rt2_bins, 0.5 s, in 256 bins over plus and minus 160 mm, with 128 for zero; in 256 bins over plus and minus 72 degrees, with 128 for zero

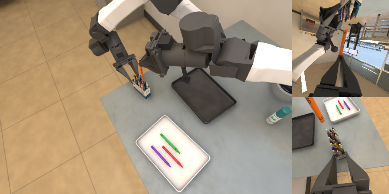R 430 -363 55, 5 72 -69, 100 -7 0, 29. L 414 -299 201, 53 -81 -25, 83 55 0, 7. Camera 555 2 604, -18 -44 -88, -82 56 -11

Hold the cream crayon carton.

0 128 128 128 128 128 128 155 133 118 109 129 128 128 248
